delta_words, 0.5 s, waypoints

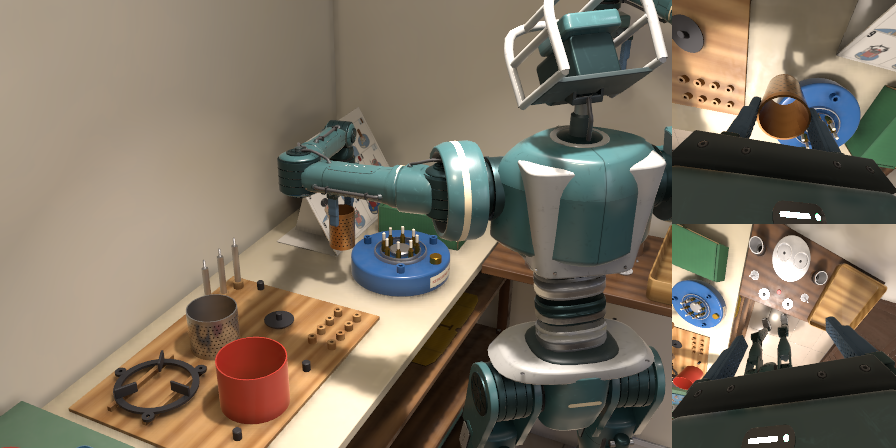R 593 584 1891, 0 100 0, 99 0 12, 110. L -14 905 1794, -1 100 -1, 49 1 87, 62. Base. Camera 1101, -1 46 89, 100 3 0

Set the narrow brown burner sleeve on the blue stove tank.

L right 146 up 8 away 51 close 8 B500500500
